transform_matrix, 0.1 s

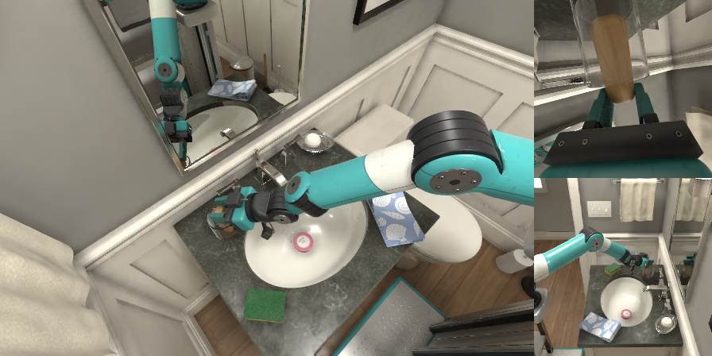R 812 350 986, 71 55 -44, -61 79 2, 35. Camera 485 437 1567, 46 -34 -82, -65 -76 -4
matrix: -0.362 -0.608 0.707 0.812 -0.258 0.794 0.551 0.350 -0.896 0.017 -0.444 0.986; gripper: 0.035

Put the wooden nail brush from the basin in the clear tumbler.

matrix: -0.361 -0.608 0.707 0.812 -0.258 0.794 0.551 0.349 -0.896 0.017 -0.444 0.976; gripper: 0.024
